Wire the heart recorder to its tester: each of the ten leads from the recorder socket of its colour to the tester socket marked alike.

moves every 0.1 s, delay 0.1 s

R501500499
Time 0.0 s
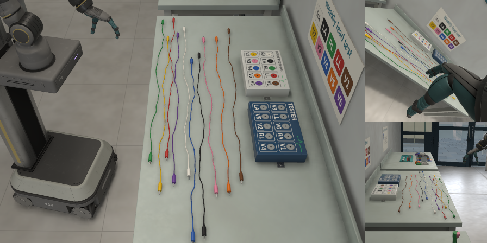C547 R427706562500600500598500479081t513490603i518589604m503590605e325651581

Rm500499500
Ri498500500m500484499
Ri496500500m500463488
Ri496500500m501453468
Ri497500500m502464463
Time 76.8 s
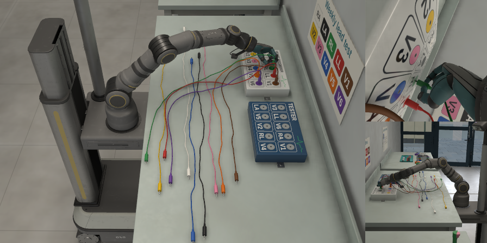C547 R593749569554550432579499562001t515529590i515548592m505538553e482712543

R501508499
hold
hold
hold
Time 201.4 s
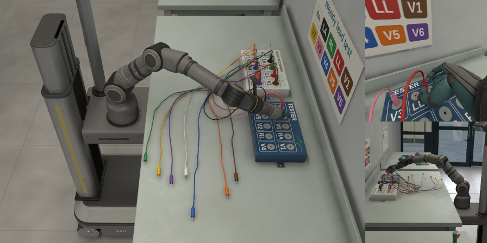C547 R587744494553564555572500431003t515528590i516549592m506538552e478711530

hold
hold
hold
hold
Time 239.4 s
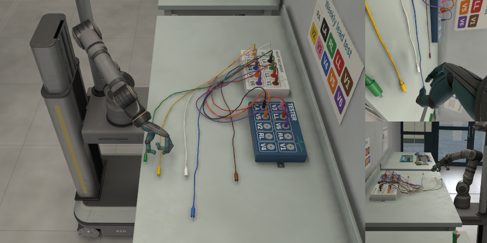C547 R480751449499576435600499498010t514524591i514556592m505536562e415696543

R500515495
hold
R501503499
hold
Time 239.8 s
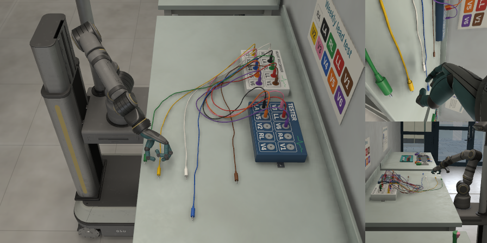C547 R480755447499576435600500498010t514524591i514556592m505536562e415696541

hold
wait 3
R501509497500499501500i500499499
R501518495t501503498i501496498m500500499
R501524493499498501500t500500499i500499500m500501500
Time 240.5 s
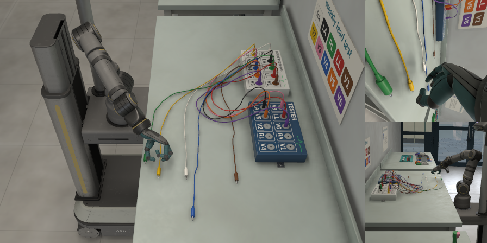C547 R480756447499576435600500498009t514524591i515555591m505536562e415696539

R501524493t500503499i500496499m500500499
R501520495t501506498i501494498m500500497
R501517496500499500500t500503501i500497501m500500501
R501512498t500502501i500497501
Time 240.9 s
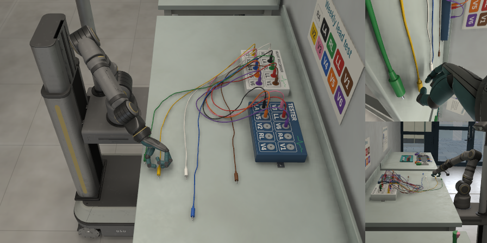C547 R480764445499575434600500499001t515529589i515550590m505536560e414698534

Rt500501502i500497502
Rt500499500i500499499
Rt501502498i501496498m500500498
Rt501506496i501493495m500500497
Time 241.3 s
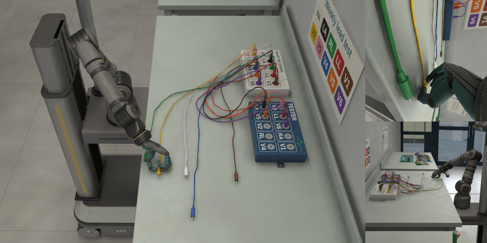C547 R480766445500575434600500500003t514528590i515550591m505536562e413698533

Rt501507496
Rt501508497i502491496m500500497
hold
Rm500500497
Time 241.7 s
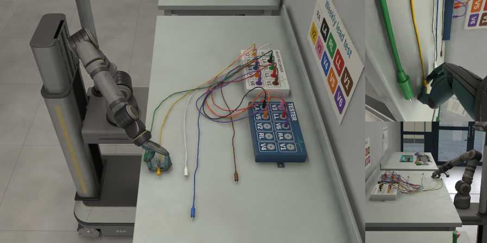C547 R480766444500575434600500500002t515528589i516549591m505536558e413698533

hold
R500496500
R500485500m500500497
R504473501502501500500
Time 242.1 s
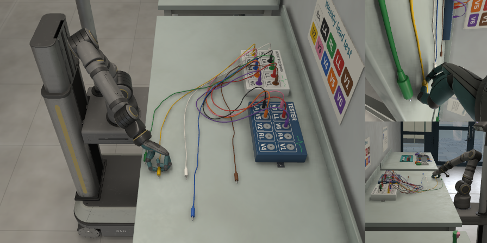C547 R480765444500575434600500500002t515528590i516549591m505536556e414698533

R510465503504501499500
R523464508510503497500
R538469513517505494500m500501499
R552474518523508493500
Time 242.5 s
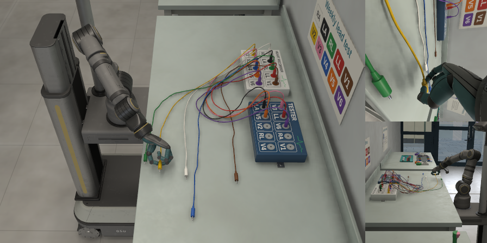C547 R484755446500579439600498498002t515528590i517549591m505536554e420695538

R561480522526510492500
R565483524526511493500
R566485526525512493500
R566486526525512492500
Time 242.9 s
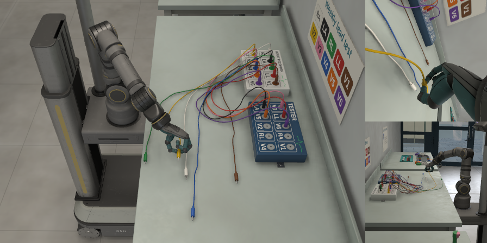C547 R502749454501593463599493486002t515528590i517549591m505537553e437693538

R565486526526512491500
R565486524528511490500
R564487522530509489500
R563488519531508487500
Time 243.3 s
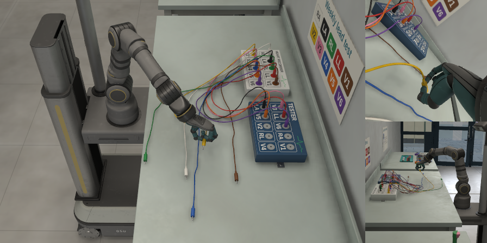C547 R523744463507599491595491470002t515528590i517549591m505537553e454696538

R562488518533507486500
R562488517534507485500
R562488517535507486500
R560491518534507487500
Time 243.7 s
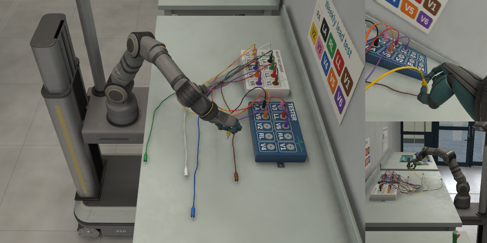C547 R546739471524592530590491458002t515528590i517549591m505537553e468703531

R557495519531507488500
R551502518527507490500
R544510517523507491500
R534516514519506493500
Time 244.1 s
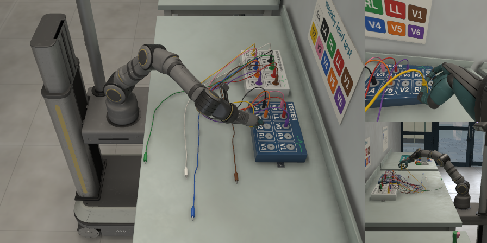C547 R562738477535577553586496450002t515528590i517549591m505537553e476710526

R525518512514505495500
R516516508510504496500t502508496
R510512506506502498500
R505507503504501498500
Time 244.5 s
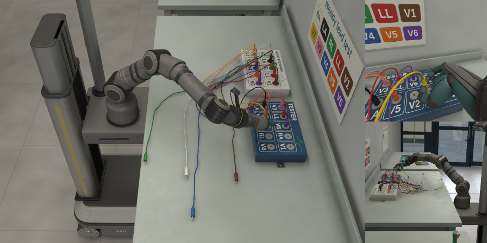C547 R571744482543565563583500444002t515528590i517549591m505537553e478713525

R503504502
hold
hold
hold
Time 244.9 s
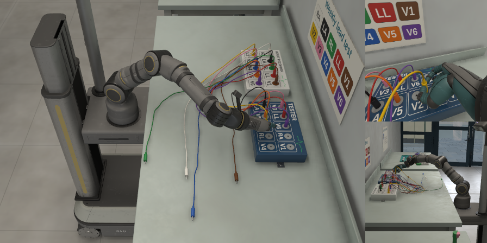C547 R572745482543563564583500444002t516528590i517549591m505537553e478713525

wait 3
R504500507
R508501514
R511503518
R510504517e504499512
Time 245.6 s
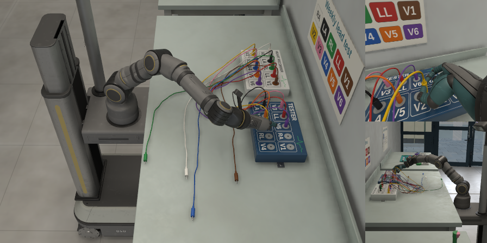C547 R573745486543563564583500444002t516528590i517549591m505537553e478712527

R507505511e503500509
R504505506
R501506502
R500505500
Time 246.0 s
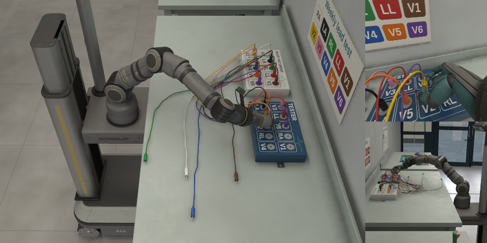C547 R575747488543563564583500444002t516528590i517549591m505537553e479713529

R500506500
R500505500
R500505500
R500504500
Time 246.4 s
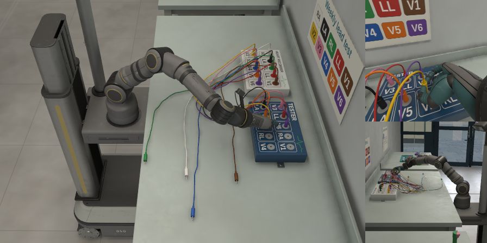C547 R575749488543563564583500444002t516528590i517549591m505537553e480713529

R500503500
hold
hold
hold
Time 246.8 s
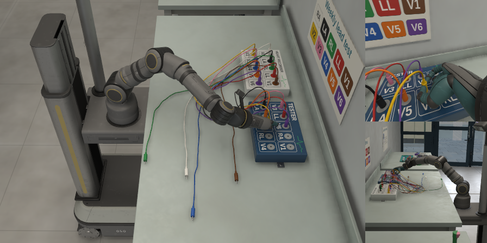C547 R575749488543563564583500444002t516528590i517549591m505537553e480713529

hold
hold
R500503500t502514493i502487492
R500505500t502520488i503482487
R500507500t503521487i504481486
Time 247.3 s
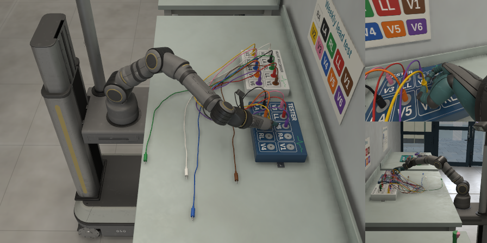C547 R575749488543563564583499444002t517528590i515549591m505537553e480713529

R500508501t502522486i505480486
hold
Rt501517490i504484490
R501502502t500506497i501494497
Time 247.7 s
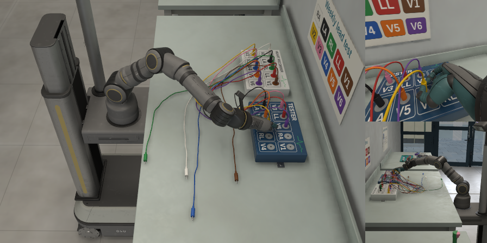C547 R575750488544563564583499444002t518529591i515549591m505537553e480713528

R501500502t500499500i500501500
R501497501500500500500t499498500
R500494501t499497500i500502500
R500489500i500502500
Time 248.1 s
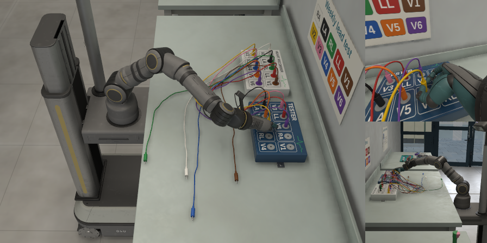C547 R575750488543563564583499444004t518527591i515550591m505537553e480713529

R500485500t497501500i500500501m500499509
R501488500t498506498i501495498m500499508
Rt499512495i502490495m500500505
Rt499502499i500498499m500500503
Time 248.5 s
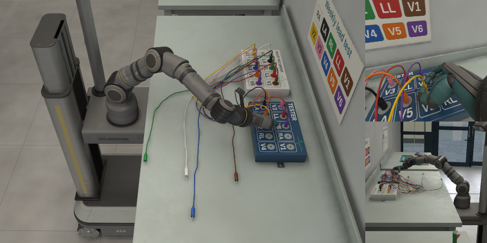C547 R575747488543563564583499444000t515529590i516548591m505536560e479712529

Rt499498502i499503502m500500502
Ri499504502
hold
Ri500501500
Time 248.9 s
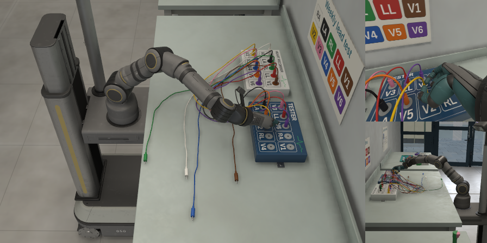C547 R575746488544563564583499444001t515529590i515550592m505536562e479712529

hold
R500501500t500502499i500498499
R500502500t501508496i501493497m500500499
R500504500t502515492i502487493m500500497
R501505500t502515491i503487492
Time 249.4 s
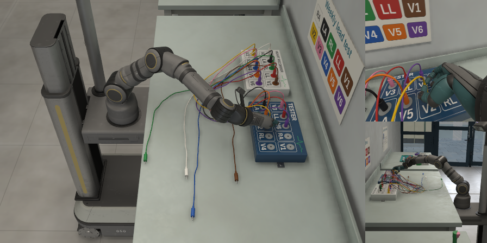C547 R575747488544563564583499444000t515531590i516548591m505536561e479712529

R501507501t501513493i501489494m500500497
R501509501t501513493i501488493m500500497
R501511501t501514492i501487492
R502512501m500500497
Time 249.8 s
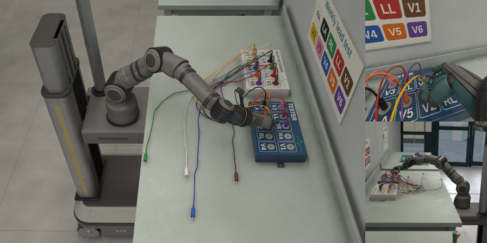C547 R575747489544563564583498444000t517531590i516548590m505536557e479712529

R502513501t500513492i502489494
Rt499513493i501490495m500500497
R502512501
Rt498514492i500489495m500501498
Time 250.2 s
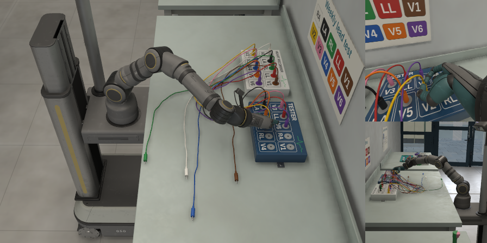C547 R575748488544563564583498444000t519531590i519547590m505536554e479712529

Ri499489494
Rm500501499
hold
hold
R501503500t499512493i501491495
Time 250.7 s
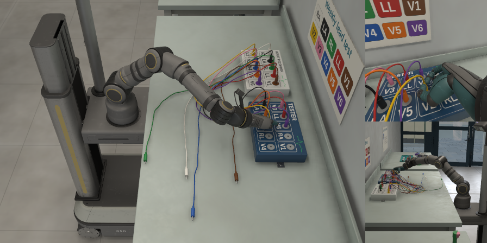C547 R575749489544563564583498444000t518532590i517548590m505538553e479712529

R500499500t498504497i500497499m500499504
R500498500t497495500i499505501m500498507
Rt497492501i499508502m500500506
Rt497491502i498509502m500500505
R499498498t498494501i498505501m500500504
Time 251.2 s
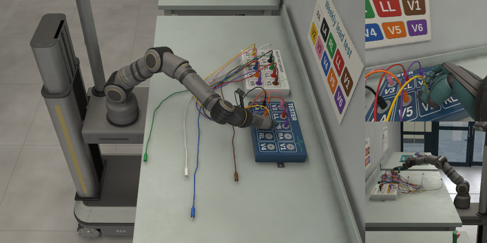C547 R575748489544563564583499444005t515527590i516553591m505536559e479712529

R494491492t499498500i499501500m500500503
R488482483
R480473474497499501500
R472470469493498502500
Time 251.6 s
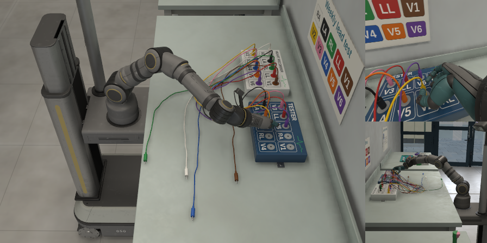C547 R572744484543564564583499444010t514523591i514556591m505537562e478712527

R463475469485495505500
R456482473477493506500
R450490480470492503500
R447495487467493499500e468470524
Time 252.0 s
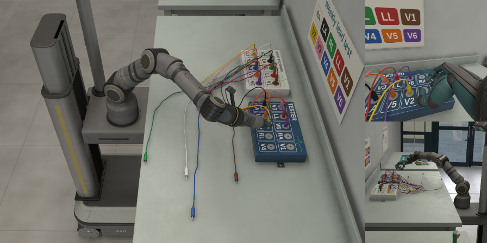C547 R561738476537575554586494449010t514523591i514556591m505537562e473708526

R445499493466494494500
R444501496466495491500
R443502496466496491500
R444503496466497492500
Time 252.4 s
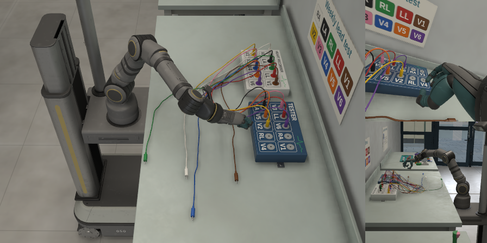C547 R544737472541588525587470461010t514523591i514556591m505537562e457698534

R446504494466498496500
R450504492467499501500
R456503489468499507500
R462502485470500513500
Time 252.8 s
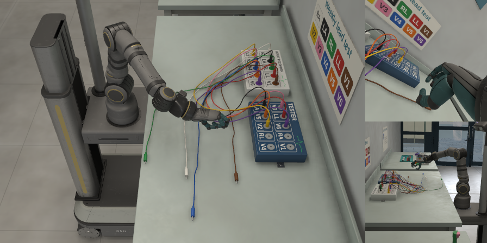C547 R527738469546589493586454477010t514523591i514556591m505537562e437693539

R467502482472499519500
R472502480474499523500
R475503479475498526500
R477504477476498527500
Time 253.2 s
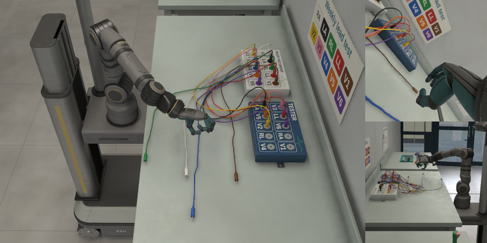C547 R515739462528589465594467491010t514523591i514556591m505537562e431693540

R477508476476497526500
R476515476477496524500
R478526477481495517500
R482534479485496511500
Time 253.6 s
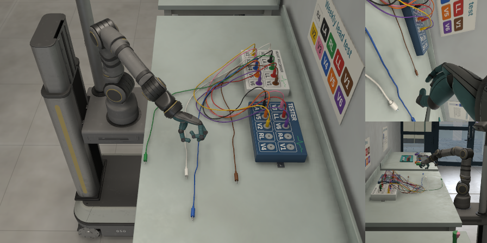C547 R507742454506581442600493500010t514523591i514556591m505537562e432693541

R489535483
R494531487
R498522492498500501500
R500514495
